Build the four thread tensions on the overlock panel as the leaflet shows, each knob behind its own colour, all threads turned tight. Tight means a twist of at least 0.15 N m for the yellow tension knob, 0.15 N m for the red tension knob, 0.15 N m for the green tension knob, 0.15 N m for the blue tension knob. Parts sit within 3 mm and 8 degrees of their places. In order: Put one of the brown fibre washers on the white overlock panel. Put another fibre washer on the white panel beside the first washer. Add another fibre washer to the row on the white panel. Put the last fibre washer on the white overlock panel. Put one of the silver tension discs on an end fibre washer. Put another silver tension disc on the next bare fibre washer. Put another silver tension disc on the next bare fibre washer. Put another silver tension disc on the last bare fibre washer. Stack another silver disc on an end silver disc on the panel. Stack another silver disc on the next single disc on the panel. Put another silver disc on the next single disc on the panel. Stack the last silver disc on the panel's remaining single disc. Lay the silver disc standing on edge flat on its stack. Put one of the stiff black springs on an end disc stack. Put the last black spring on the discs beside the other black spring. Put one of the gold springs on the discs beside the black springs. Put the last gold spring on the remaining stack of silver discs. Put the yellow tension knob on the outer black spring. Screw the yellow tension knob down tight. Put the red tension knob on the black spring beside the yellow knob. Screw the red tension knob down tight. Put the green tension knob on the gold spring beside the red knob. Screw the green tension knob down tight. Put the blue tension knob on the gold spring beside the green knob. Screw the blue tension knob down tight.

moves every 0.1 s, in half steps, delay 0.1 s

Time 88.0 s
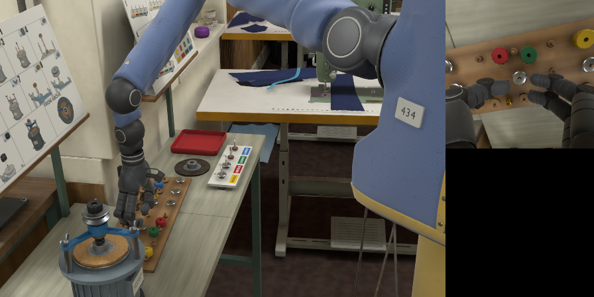C526 R433723597500600500460500408027t500474658i515524660m485524660e486571667

hold
R501506499
R500516500
R500520500
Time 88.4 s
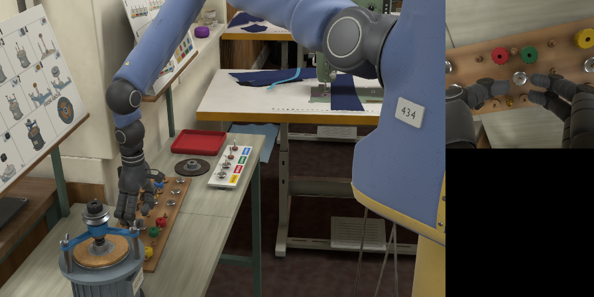C526 R433725597500600500460500408027t500474658i515524660m485524660e486572666

R503520500
R504516499
R504510499
R503506500
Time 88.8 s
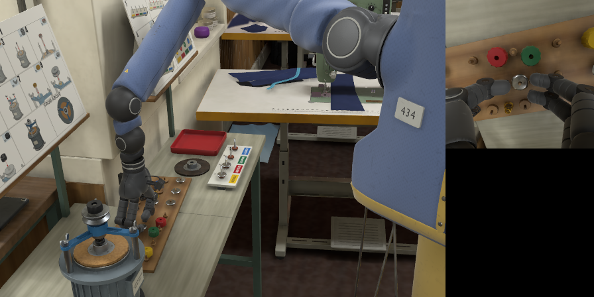C526 R433730597500600500460500408027t500474658i515524660m485524660e485575666

R503504500
hold
hold
Rt500504500i500495499m500496500
R501496499t500505500m500495500
